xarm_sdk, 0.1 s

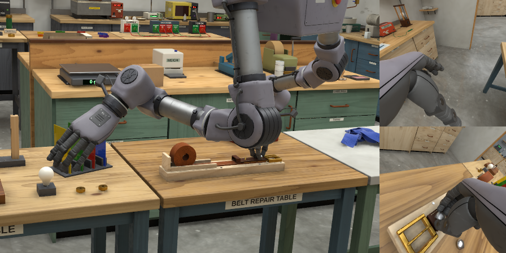R 298 -460 56, 0 -1 -100, 8 100 -1, 16, tips 15 32 124, 22 62 125, 5 64 125, -11 40 60, -27 38 54. L 328 412 248, 48 9 -87, 17 -99 0, 96, tips 15 12 123, 26 -105 124, 5 -106 125, -16 -106 122, -40 -102 103. Base. Camera -664 1326 682, 56 -79 -26, -80 -59 6
right.set_servo_cartesian([297.5, -460.0, 55.6, -179.4, -0.1, 175.2])
right.set_gripper_position(145)
right.move_thumb(14.5, 31.6, 123.9)
right.move_index(21.8, 62.5, 125.2)
right.move_middle(5.0, 63.6, 125.2)
right.move_ring(-11.4, 40.2, 60.0)
right.move_little(-27.1, 37.6, 54.2)
left.set_servo_cartesian([328.3, 412.3, 247.6, -179.9, -29.1, 9.9])
left.set_gripper_position(850)
left.move_thumb(15.0, 12.0, 123.1)
left.move_index(25.9, -105.4, 124.4)
left.move_middle(5.0, -106.2, 125.3)
left.move_ring(-16.1, -106.4, 121.7)
left.move_little(-39.7, -102.0, 103.2)
base.move(0.0, 0.0, 0.0)

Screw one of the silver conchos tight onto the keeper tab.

right.set_servo_cartesian([294.7, -458.6, 55.6, -179.9, 0.1, 146.2])
right.set_gripper_position(9)
right.move_thumb(16.5, 46.6, 119.9)
right.move_index(20.9, 54.7, 123.2)
right.move_middle(5.0, 54.6, 122.2)
right.move_ring(-11.4, 41.2, 57.0)
right.move_little(-27.1, 38.6, 52.8)
left.set_servo_cartesian([328.2, 412.2, 247.6, -179.8, -29.1, 9.9])
